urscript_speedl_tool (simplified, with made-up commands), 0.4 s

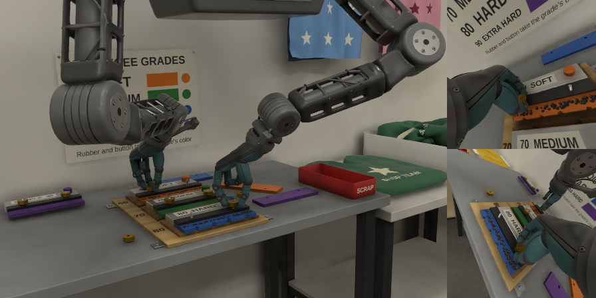R 11 334 1016, 0 100 -1, -91 1 42, 22, tips 15 28 124, 24 66 125, 6 65 126, -10 40 66. L -196 335 1162, 1 100 1, 73 0 -68, 17, tips 15 -30 124, 24 -61 125, 7 -64 124, -10 -43 56. Base. Camera 1236, -1 21 98, 100 3 0

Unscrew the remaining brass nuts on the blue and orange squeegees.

right: speedl(in_tool([-0.001, -0.002, -0.002, -0.01, -0.01, 0.21]), a=5)
right: rq_move(210)
right: set_thumb([0.000, 0.006, 0.000])
right: set_index([0.001, -0.004, 0.000])
right: set_middle([0.000, -0.005, -0.001])
right: set_ring([0.000, 0.000, 0.000])
left: speedl(in_tool([-0.002, 0.001, -0.001, 0.00, 0.00, -0.20]), a=5)
left: rq_move(213)
left: set_thumb([-0.005, 0.027, 0.007])
left: set_index([0.003, -0.011, 0.004])
left: set_middle([0.001, -0.011, 0.004])
left: set_ring([0.000, 0.000, 0.000])
set_base([0.000, 0.000, 0.000])
